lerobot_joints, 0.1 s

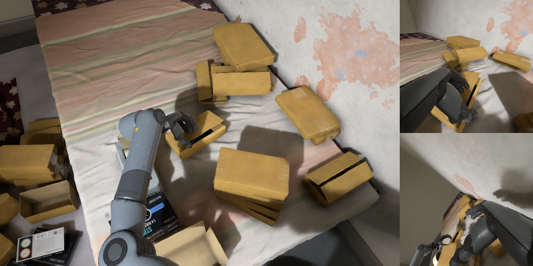R joints 29 77 -25 131 106 -22 76, 520 -58 318, -16 98 -9, 96 14 -23, 96, tips 17 -13 122, 29 106 124, 6 107 125, -18 107 121. L joints 10 70 0 74 107 -61 2, 566 525 99, 5 -63 -77, -98 -16 6, 53, tips 17 -12 124, 27 -81 125, 6 -82 125, -16 -82 121. Torso joints 219. Camera 43 317 908, 55 18 -82, 34 -94 1
{"right_j1.pos": 28.7, "right_j2.pos": 77.4, "right_j3.pos": -24.9, "right_j4.pos": 131.3, "right_j5.pos": 106.0, "right_j6.pos": -21.6, "right_j7.pos": 76.2, "right_grip.pos": 100, "right_thumb_x.pos": 16.8, "right_thumb_y.pos": -12.7, "right_thumb_z.pos": 121.9, "right_index_x.pos": 29.1, "right_index_y.pos": 105.9, "right_index_z.pos": 123.5, "right_middle_x.pos": 5.6, "right_middle_y.pos": 107.0, "right_middle_z.pos": 124.6, "right_ring_x.pos": -18.0, "right_ring_y.pos": 106.8, "right_ring_z.pos": 121.1, "left_j1.pos": 9.8, "left_j2.pos": 70.3, "left_j3.pos": 0.2, "left_j4.pos": 73.5, "left_j5.pos": 106.5, "left_j6.pos": -60.9, "left_j7.pos": 2.3, "left_grip.pos": 55, "left_thumb_x.pos": 17.0, "left_thumb_y.pos": -12.3, "left_thumb_z.pos": 123.9, "left_index_x.pos": 26.7, "left_index_y.pos": -81.3, "left_index_z.pos": 124.6, "left_middle_x.pos": 5.6, "left_middle_y.pos": -81.7, "left_middle_z.pos": 125.0, "left_ring_x.pos": -15.7, "left_ring_y.pos": -82.0, "left_ring_z.pos": 120.9, "t1.pos": 219.4}

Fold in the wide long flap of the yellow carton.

{"right_j1.pos": 28.7, "right_j2.pos": 77.4, "right_j3.pos": -24.9, "right_j4.pos": 131.3, "right_j5.pos": 106.0, "right_j6.pos": -21.5, "right_j7.pos": 76.2, "right_grip.pos": 100, "right_thumb_x.pos": 16.8, "right_thumb_y.pos": -12.7, "right_thumb_z.pos": 121.9, "right_index_x.pos": 29.1, "right_index_y.pos": 105.9, "right_index_z.pos": 123.5, "right_middle_x.pos": 5.6, "right_middle_y.pos": 107.0, "right_middle_z.pos": 124.6, "right_ring_x.pos": -18.0, "right_ring_y.pos": 106.8, "right_ring_z.pos": 121.1, "left_j1.pos": 10.2, "left_j2.pos": 72.5, "left_j3.pos": 1.6, "left_j4.pos": 74.5, "left_j5.pos": 107.1, "left_j6.pos": -62.8, "left_j7.pos": 4.5, "left_grip.pos": 83, "left_thumb_x.pos": 17.0, "left_thumb_y.pos": 3.5, "left_thumb_z.pos": 123.4, "left_index_x.pos": 27.7, "left_index_y.pos": -95.7, "left_index_z.pos": 124.7, "left_middle_x.pos": 5.6, "left_middle_y.pos": -96.6, "left_middle_z.pos": 124.5, "left_ring_x.pos": -16.8, "left_ring_y.pos": -97.3, "left_ring_z.pos": 120.9, "t1.pos": 219.4}
